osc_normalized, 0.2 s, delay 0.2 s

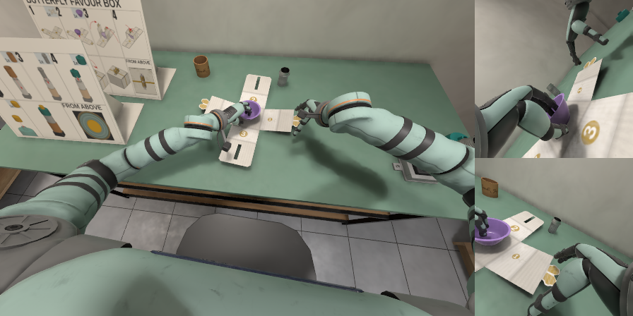R 519 -119 55, 3 32 -95, 99 -10 0, 81, tips 13 -10 103, 18 89 104, 3 90 105. L 527 56 30, 41 -29 -86, -71 49 -50, 26, tips 13 -20 105, 18 -59 105, 3 -59 105. Base. Camera 156 11 495, 41 9 -91, 15 -99 -3

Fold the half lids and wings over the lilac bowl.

[0.000, 0.000, 0.000, 0.000, 0.000, 0.000, -1.00, 0.000, 0.000, 0.000, 0.000, 0.000, 0.000, 0.000, 0.000, 0.000, -0.043, 0.029, 0.091, 0.000, 0.000, 0.000, 0.34, 0.000, 0.000, 0.000, 0.000, 0.000, 0.000, 0.000, 0.000, 0.000, 0.000, 0.000, 0.000]
